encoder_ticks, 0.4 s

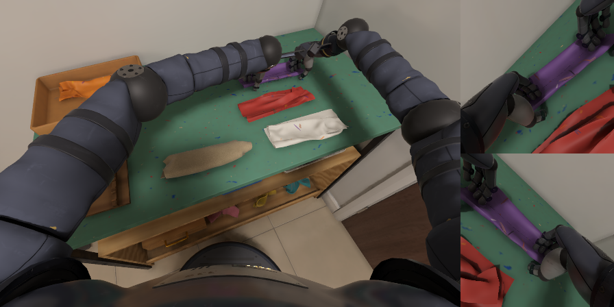R joints 71 30 -62 48 79 -52 -19, 757 -244 797, 7 6 -100, 88 47 9, 30, tips 15 25 124, 21 69 126, 4 70 126, -12 70 122, -28 72 110. L joints 82 -8 -93 48 44 -69 77, 700 -82 797, 10 0 -100, -98 -17 -9, 30, tips 15 -25 124, 21 -69 125, 4 -69 126, -12 -70 122, -28 -71 109. Torso joints 563. Base. Head 0 58. Camera 118 0 1260, 53 0 -85, 0 -100 0
2860,2384,1340,2590,2950,1460,1832,30,15,25,124,21,69,126,4,70,126,-12,70,122,-28,72,110,2983,1958,989,2597,2552,1264,2927,30,15,-25,124,21,-69,125,4,-69,126,-12,-70,122,-28,-71,109,563,0,0,2048,2049,2709

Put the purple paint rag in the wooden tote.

2870,2354,1346,2531,2959,1461,1799,19,15,33,123,21,62,125,4,63,125,-12,59,122,-28,61,110,2979,1946,992,2557,2555,1283,2906,17,15,-29,124,21,-63,125,4,-62,126,-12,-62,122,-28,-64,109,562,0,0,2048,2050,2708
